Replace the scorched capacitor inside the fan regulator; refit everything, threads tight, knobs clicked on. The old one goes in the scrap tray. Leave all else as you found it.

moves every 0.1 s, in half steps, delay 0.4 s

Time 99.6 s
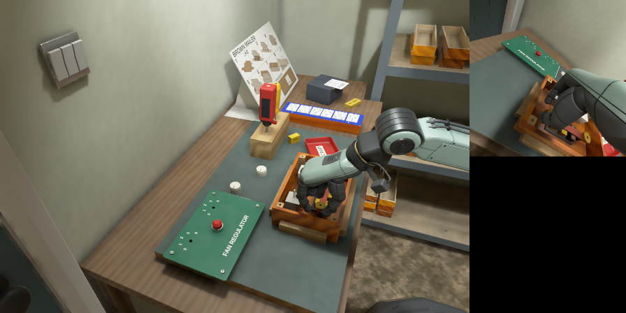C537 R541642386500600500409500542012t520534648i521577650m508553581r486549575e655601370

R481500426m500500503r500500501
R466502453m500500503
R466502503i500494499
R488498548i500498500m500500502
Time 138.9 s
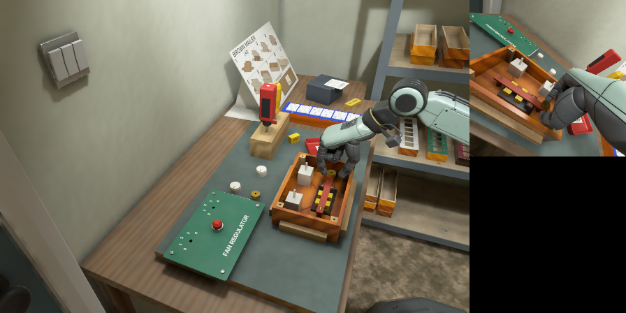C537 R558642415499600500409499541012t519536648i520580651m508552589r486548580e661600364

R536498535t496505499
R530498489t497508498
R504500446t499502499
R477500431
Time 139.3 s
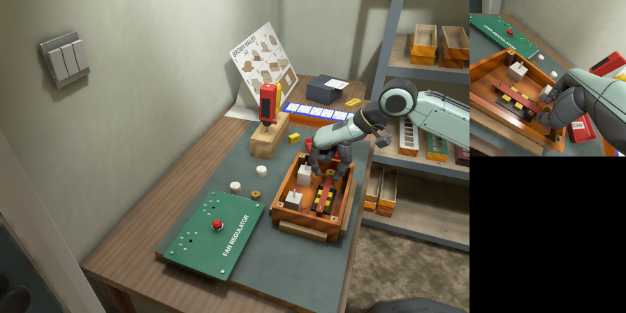C537 R554642417500600500409500541015t524531650i521577650m508552589r486548580e657600366

R479500469
R490496518
R501496533
R506498524
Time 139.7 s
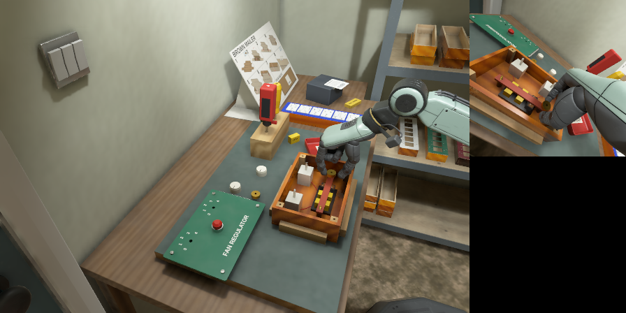C537 R558642415499600500409499541012t519536648i521580651m508552589r486548580e661600364

R504498511
Rt501500500
hold
hold
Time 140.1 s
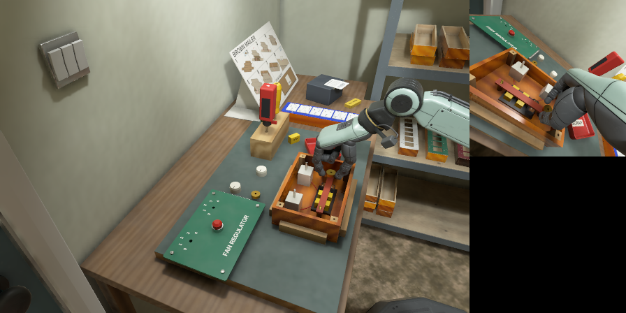C537 R557641417500600500409500541011t519535648i521577650m508552589r486548580e659600365

hold
Rt500501500
Rt500500501i500498500
Rt500499500i500495500
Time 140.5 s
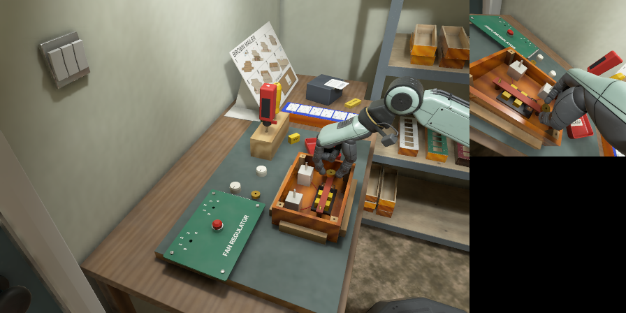C537 R557641417499600500409499541012t520534648i521577650m508552589r486548580e659600365

hold
Ri501495500
Rt500503499i500498499
Rt501508499i501494498m500500499r500500498
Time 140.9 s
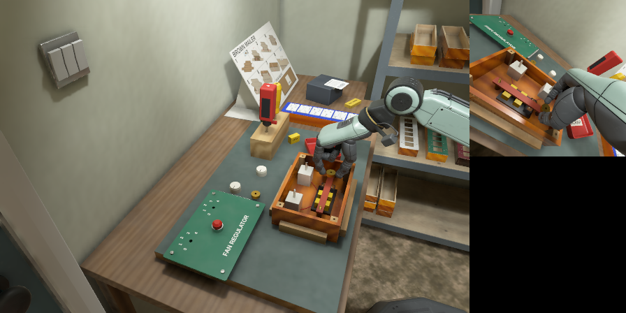C537 R557641417499600500409499541012t520534649i521576650m508552589r486548580e659600365

Rt501513497i502490496m500500496r500500496
Rt501514497i502488496
Rm500500496r500500496
R500500500500494500500m500500496r500500497
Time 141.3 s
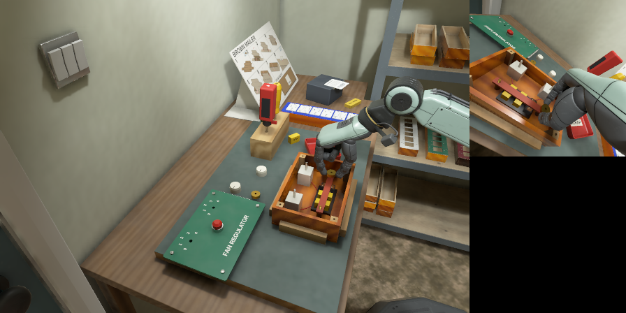C537 R557641417499600500409499541010t520533648i521573650m508552589r486548580e659600365

R500500500500486500500m500500496r500500497
R500498500500484500500m500500496r500501497
R500498500500484500500
R500500500500484500500m500500496r500501497
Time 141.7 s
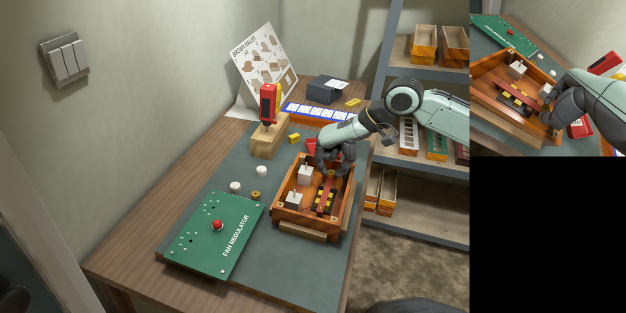C537 R557641417499600500409499541008t519535648i521572649m508552584r486548575e659600365

R500500500500484500500
R500498500500484500500m500501497r500501497
R500498500500484500500
R500496500500488500500
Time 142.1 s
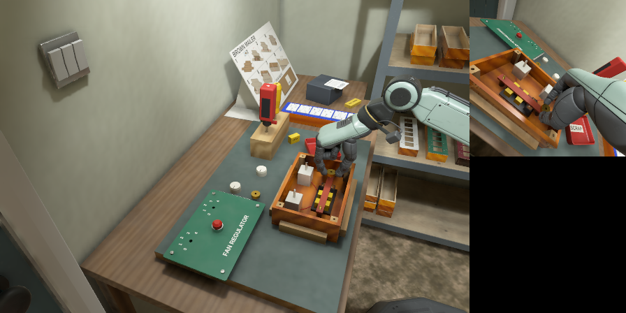C537 R557641418499600500404499529008t519535649i521572649m509553580r486549571e658600365

R500492500500492500500m500501499r500502499
R500484500
R502480501
R502486501
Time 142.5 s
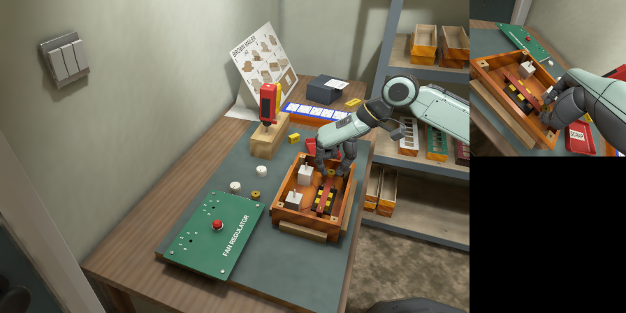C537 R557641417499600500402499517009t519535649i521572649m509553576r486550568e656600366

hold
hold
hold
hold
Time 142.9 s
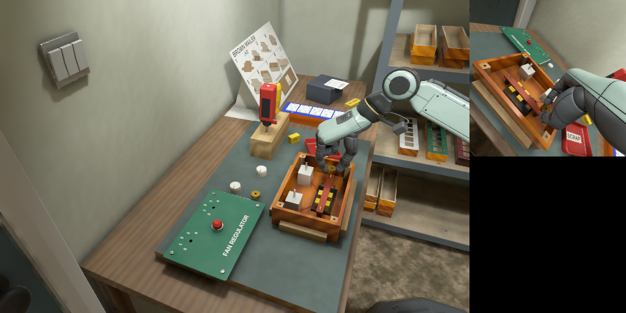C537 R557638418499600501401499515009t519535649i521572649m509554576r486552567e655601367

R486470501498502499500
R465446504498506499500
R433460511500512500500
R405488513500516500500
R392498516500520500500
R392500516500520500500
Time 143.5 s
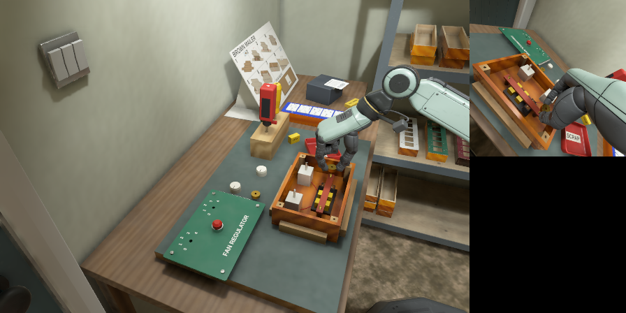C537 R556635418500600500401500516009t519535649i521572649m509554576r486552567e653601368

R394502517500520500500
R399512517502522501500
R420544514502516501500
R446574512
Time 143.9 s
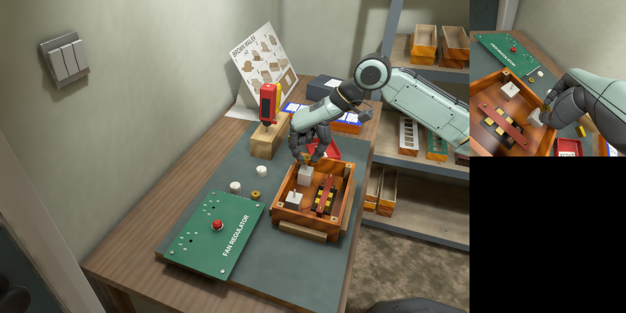C537 R537630421500600500404501527009t519535649i521572649m509554576r486552567e638600377

R468580510
R486572507
R497554503
R502538501
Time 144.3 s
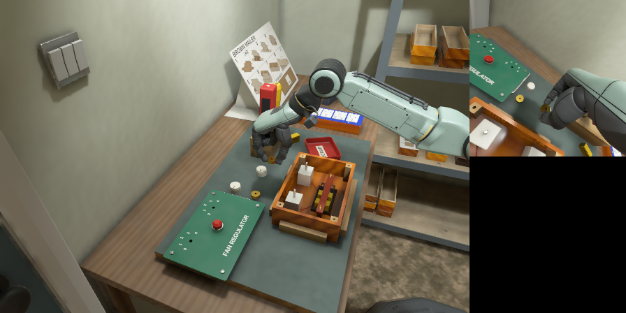C537 R516635424502600499409502541009t519535649i521572649m509554576r486552567e622596383

R502520501t503513497i502490497
hold
hold
hold
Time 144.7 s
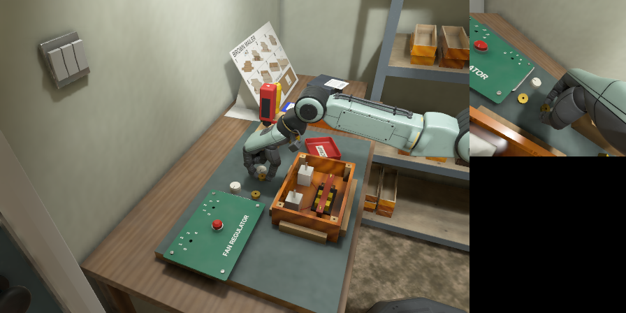C537 R511650426501600499409501541009t519535649i521572649m509554576r486552567e619595384

hold
hold
Rt501506499i500495499
Rt499500500i500499500
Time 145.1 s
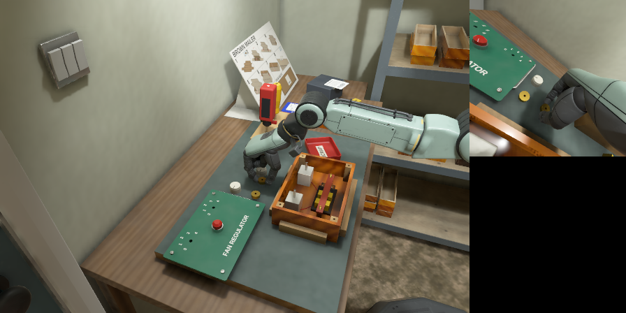C537 R511652426501600500409501541009t520535649i522572650m509554576r486552567e619595384

Rt500499500i500501500
hold
Rt501500500i500502500
Rt501500500i500502500
Rt501497500i500505500
hold
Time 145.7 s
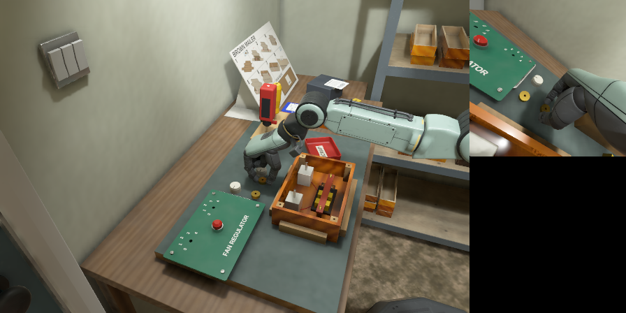C537 R511652426501600500409501541011t519533649i522573650m509554576r486552567e619595384

Rt500497499i499504500
Rt500497499i499503500
Rt500499500
Rt500501501
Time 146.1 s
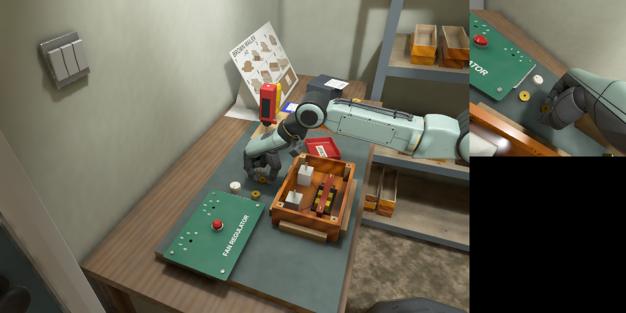C537 R511652426501600500409501541013t520533649i522575649m509554576r486552567e619595384

R500484500i500502501
R500452500t500502500i500501501
R501424498t499505499i499499500m499498513r500496512
R508408496t499501500i499501500m499499510r500497509
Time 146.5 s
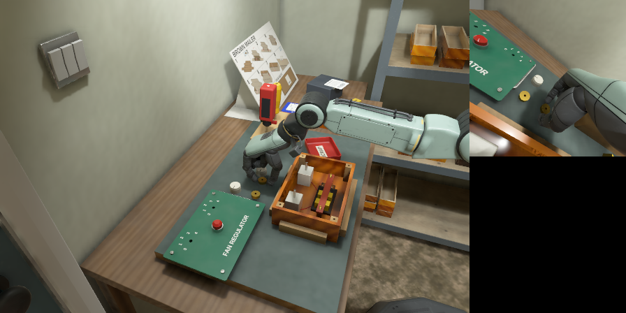C537 R511652426501600500409501541018t520529648i521578649m509554576r486552567e619595384

R531420485500502500500m500499507
R563450472500504503500m500500503r500500504
R585476462502506504500m500500504
R596492458502506504500m500500503
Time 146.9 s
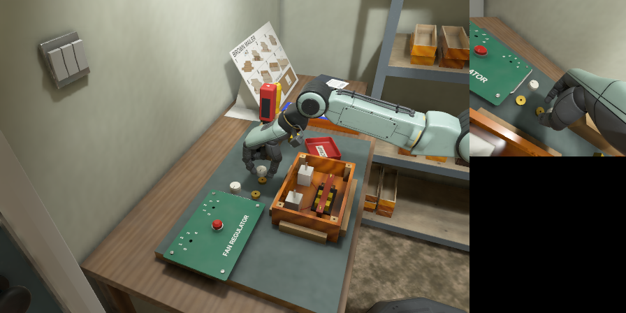C537 R511643426500600500409500541015t520532649i521579650m508553578r486551570e619595384

R598500455503506503500m500500502
R597502457502506501500
R589514460500506503500
R577536465
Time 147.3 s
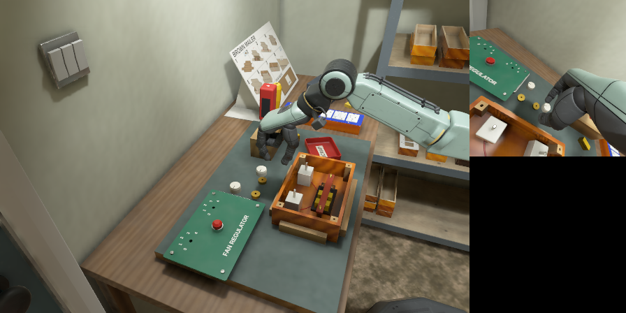C537 R523630420498600501410497544016t519532649i520581650m508552588r486548579e630598379

R557550473500502500500
R533554483
R515552492
R504544498
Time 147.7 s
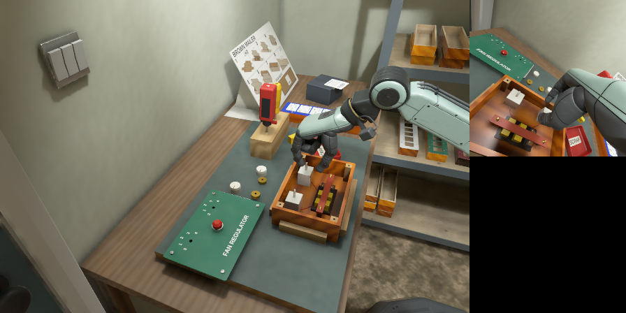C537 R544631411494600503412494548016t519532649i520581650m508552589r486549580e653601369

R500528500
R501512498
hold
hold
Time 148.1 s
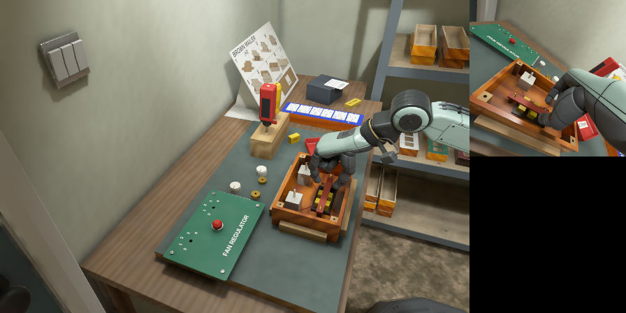C537 R552642407494600503413493548016t519532649i520581650m508552589r486549580e664600365

Rt501500500
hold
hold
hold
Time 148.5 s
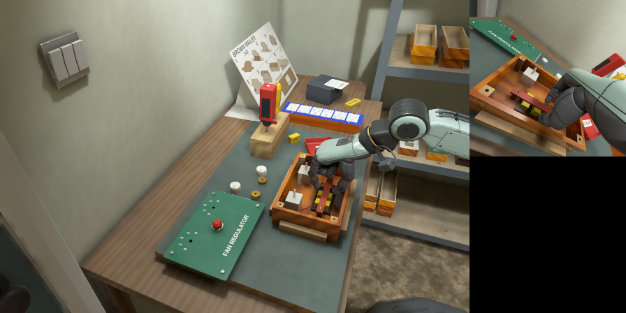C537 R552645407494600503413494548015t519532649i520581650m508552589r486549580e665600365

Rt501501500i500497500
Ri500495500
hold
Ri501495500
Ri501495500
Ri501495500
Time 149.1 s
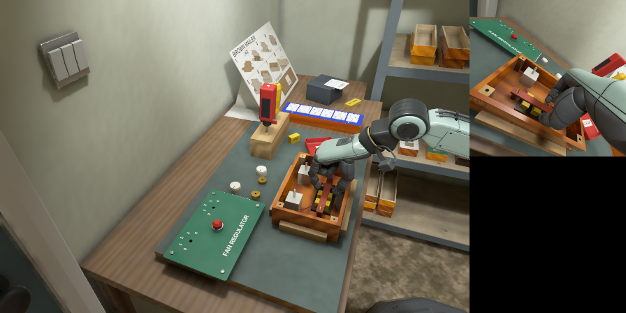C537 R552645407495600503413494548015t519533649i520580650m508552589r486549580e665600365

Ri500495500
Ri500494500
Ri501494500
Rt500502499i500498499
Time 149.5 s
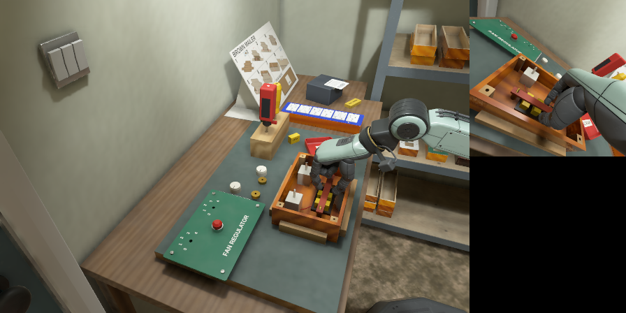C537 R552645407495600503413494548011t519533649i521574650m508552589r486549580e665600365

R500502500t501507499i501495498m500500499r500500499
Rt501511498i501491497m500500496r500500496
Rt502511498i502489497
Rm500500496r500500496
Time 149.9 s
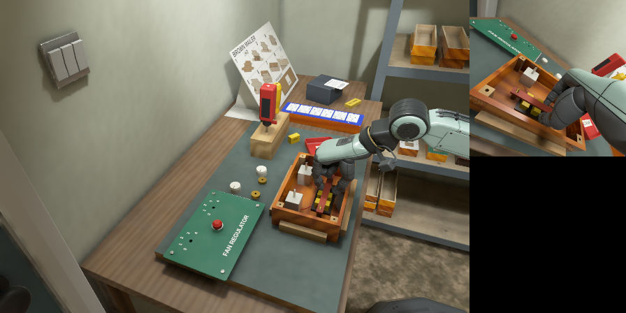C537 R552645407494600503413494548010t519533649i521570651m508552589r486549580e665600365

R501498498t502509498i502489496m500500496r500500497
R501496498m500500496r500500497
R500492500t501508498m500500496r500501497
R500488500m500500496r500501497
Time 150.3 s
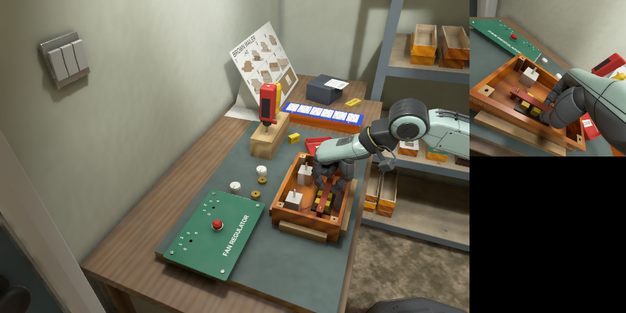C537 R552645407494600503413493548004t519538648i522569650m508552586r486549576e665600365

R501486498t501507498i501491497m500500496r500501497
R501486498t501503499i501494498r500501497
R502484501i501495499m500501499r500501499
R502480501i501493498m500501501
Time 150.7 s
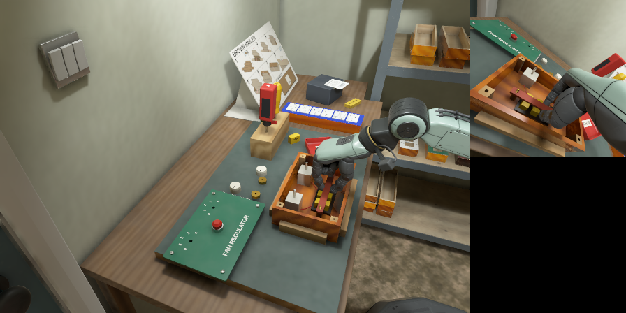C537 R552645407495600503413494548003t519538648i522568650m508552581r486549573e665600365

R500474500i500495499r500500501
R500468500m500500502r500500501
R498468499t500504499r500500502
R500476500
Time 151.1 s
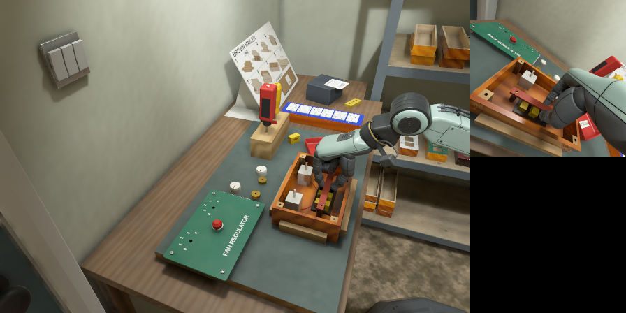C537 R552642407494600503413494548004t519537648i522568650m508553578r486550569e664600365

R499484502
hold
hold
hold
